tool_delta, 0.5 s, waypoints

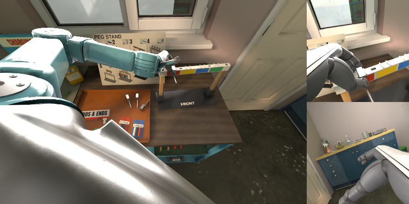R 500 502 -233, 45 34 83, 89 -25 -38, 96, tips 15 -12 123, 21 106 124, 4 106 125. L 91 368 440, 58 79 17, 10 14 -98, 25, tips 14 -26 124, 21 -66 125, 4 -65 125. Base. Head 38 55. Camera 603, 0 82 57, 100 0 0

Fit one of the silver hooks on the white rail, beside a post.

R500500500 L497501504500500500503t500501500i500498500m499498500 E499500
